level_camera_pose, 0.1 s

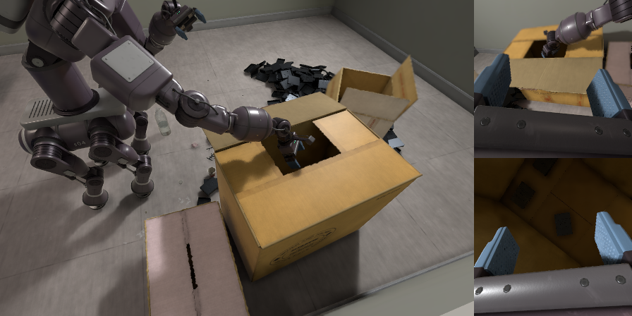R 258 759 604, 54 82 -20, -34 0 -94, 94. L -181 395 1000, 63 7 -78, -73 40 -55, 94. Camera 1254, 0 79 62, 100 0 0
R565690401554582480466500406094 L455599500563507422427540445094

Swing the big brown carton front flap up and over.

R565679401554582480465500406094
